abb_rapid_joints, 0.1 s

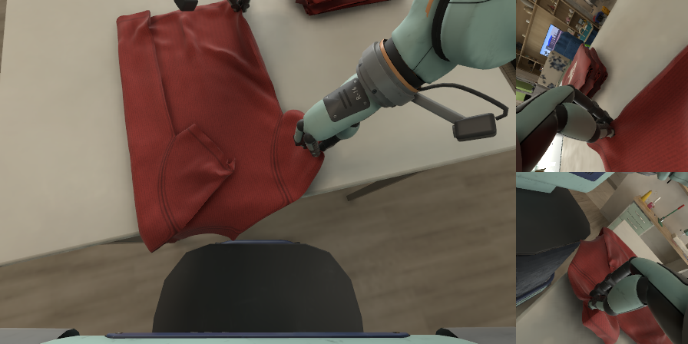R joints 124 76 -98 137 133 -48 -19, 360 -86 63, -2 -6 -100, -24 97 -5, 0, tips 12 31 105, 18 42 105, 4 41 105. L joints 131 46 -123 85 -47 19 140, 662 32 36, 22 1 -98, -37 92 -8, 0, tips 12 -32 105, 18 -43 106, 4 -43 106. Torso joints 96. Base. Head 0 54. Camera 235 -1 375, 27 0 -96, 0 -100 0
T_ROB_R: MoveAbsJ [123.9,75.9,-97.9,137.4,132.8,-48.2,-18.7], vmax, fine, tool0;
T_ROB_R: g_MoveTo 0.0;
T_ROB_R: Set_thumb [12.4,31.3,105.1];
T_ROB_R: Set_index [18.1,42.1,105.5];
T_ROB_R: Set_middle [3.7,41.0,105.0];
T_ROB_L: MoveAbsJ [131.1,45.7,-122.9,85.2,-46.9,18.6,139.9], vmax, fine, tool0;
T_ROB_L: g_MoveTo 0.0;
T_ROB_L: Set_thumb [11.6,-32.1,105.1];
T_ROB_L: Set_index [17.9,-43.3,105.8];
T_ROB_L: Set_middle [4.0,-43.0,105.6];
Set_torso [95.7];
Set_base [0.0,0.0,0.0];
Set_head [-0.1,53.9];

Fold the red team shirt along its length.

T_ROB_R: MoveAbsJ [126.1,74.1,-97.6,137.0,133.1,-48.6,-15.3], vmax, fine, tool0;
T_ROB_R: Set_thumb [19.4,74.5,76.5];
T_ROB_R: Set_index [14.3,13.8,87.7];
T_ROB_R: Set_middle [4.4,27.3,96.5];
T_ROB_L: MoveAbsJ [131.1,47.0,-122.5,86.0,-46.9,18.5,139.4], vmax, fine, tool0;
T_ROB_L: g_MoveTo 0.2;
T_ROB_L: Set_thumb [19.5,-75.2,76.4];
T_ROB_L: Set_index [14.3,-14.9,87.8];
T_ROB_L: Set_middle [4.3,-28.1,96.1];
